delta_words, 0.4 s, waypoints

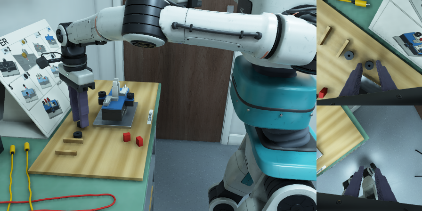R 101 260 1077, 0 100 0, 74 0 67, 31. L -225 433 747, -1 100 0, -65 0 76, 38. Base. Camera 469, 1 45 89, 100 -3 0

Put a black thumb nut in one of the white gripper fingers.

R right 0 L down 8 away 1 tipaway 0 close 38 B500500500
